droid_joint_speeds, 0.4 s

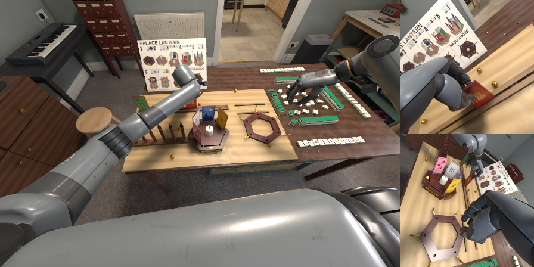R joints -13 76 27 109 107 -80 -45, 452 -443 267, 1 0 -100, 57 82 1, 11, tips 17 33 123, 25 60 125, 6 60 124, -13 40 67. L joints 56 12 -54 66 22 -67 55, 700 -41 130, 1 -1 -100, -100 8 -1, 14, tips 17 -31 123, 25 -62 125, 6 -61 125, -13 -40 66. Torso joints 646. Base. Head -8 58. Camera 119 -10 647, 53 -8 -84, -14 -99 0

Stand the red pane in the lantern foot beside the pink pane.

[0.00, 0.00, 0.00, 0.00, 0.00, 0.00, 0.00, 0.89, 0.000, 0.000, 0.000, 0.000, 0.000, 0.000, 0.000, 0.000, 0.000, 0.000, 0.000, 0.000, -0.01, 0.00, 0.00, 0.01, -0.01, 0.00, 0.00, 0.98, 0.000, -0.005, 0.003, -0.001, 0.014, 0.000, 0.000, 0.014, 0.000, 0.000, 0.000, 0.000, 0.000, 0.000, 0.000, 0.000, 0.00, 0.00]
